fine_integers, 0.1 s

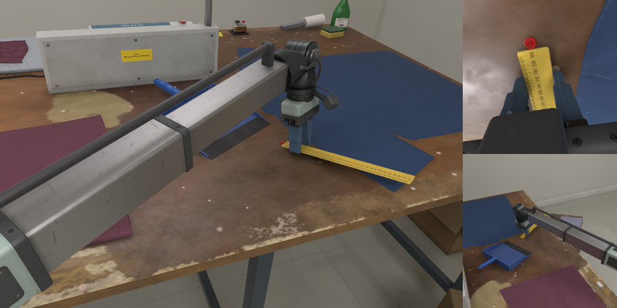R 502 -882 20, -16 -9 -98, 48 -87 0, 33. Camera -148 -413 522, 75 -33 -57, -36 -93 6
50246,-88154,1983,29855,7711,-2678,3278

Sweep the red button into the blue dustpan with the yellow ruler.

53298,-86432,1978,29919,7713,-2606,0
